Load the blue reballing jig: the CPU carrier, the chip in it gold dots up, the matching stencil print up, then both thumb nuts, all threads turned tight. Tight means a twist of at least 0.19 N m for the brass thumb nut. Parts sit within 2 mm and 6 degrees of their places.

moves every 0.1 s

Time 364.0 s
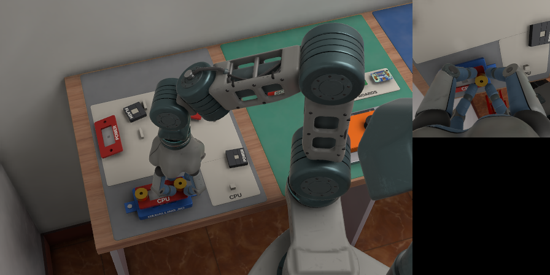C554 R481755407500600500571500430031t500475658i525500658m500525657r476500657e544655398

R500500500500450500500
R500500500500469500500
R500500500500488500500
hold
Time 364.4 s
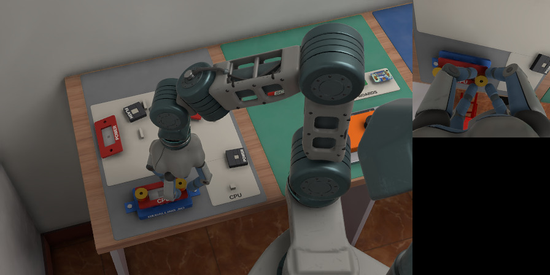C554 R481755407500600500596500471031t500475658i525500658m500525657r476500657e544655398

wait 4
R500501500
hold
hold
hold
Rt500506499i494500499m500495500r504500500
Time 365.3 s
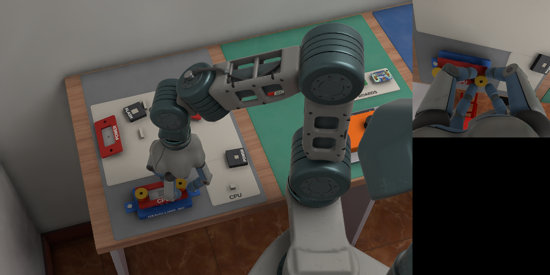C554 R481755407500600500596500471031t500475658i525500658m500525657r476500657e544655398

R500500500500502500500
R500500500500505500500t500506500i495500500r504500500
R500500500500510500500t500503499i496500499m500497499r503500499
R500500500500526500500t500508496i487500494m500487494r512500494
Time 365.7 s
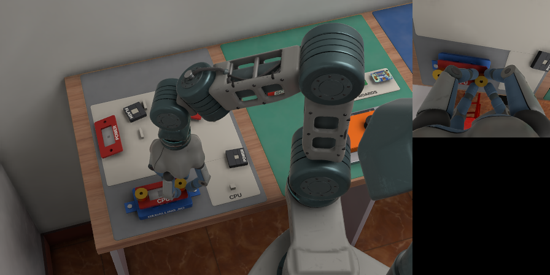C554 R481755407500600500593500463024t500479658i522500658m500522658r478500658e544655398

R500500500500543500500t500514492i479500488m500478488r521500489
R500500500500552500500t500516491i476500486m500476486r523500487
R500500499500553500500t500515492i478500487m500477487
R500499499500553500500e502502501
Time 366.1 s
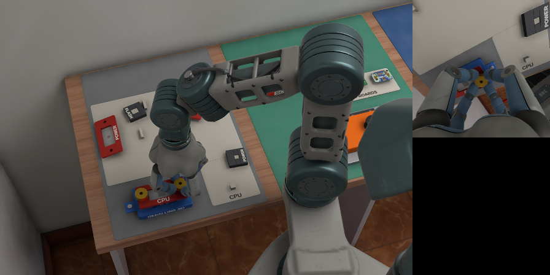C554 R481755407500600500548500412021t500480657i520500657m500520657r480500657e543655398

R500499500500553500500m500478488
R500499500500553500500
R500499500500554500500
R500499500500554500500
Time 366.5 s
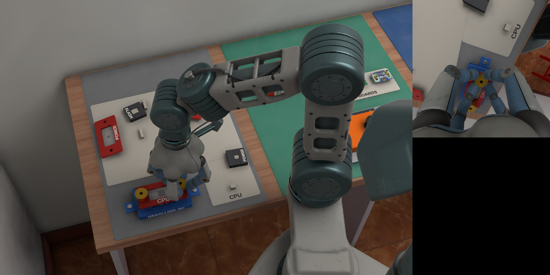C554 R481755407500600500472500404021t500480657i520500657m500520657r480500657e544656398

R500499500500553500500
R500499500500553500500
R500499500500554500500
R500499500500554500500
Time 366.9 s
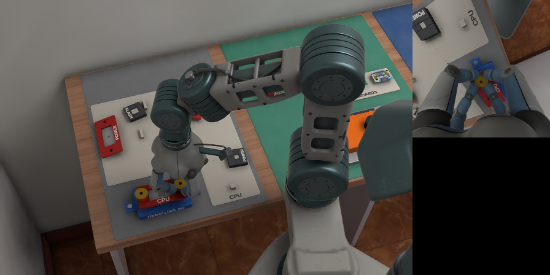C554 R481755407500600500412500453021t500480657i520500657m500520657r480500657e544656398

R500499500500553500500
R500499500500553500500
R500499500500553500500
R500499500500554500500
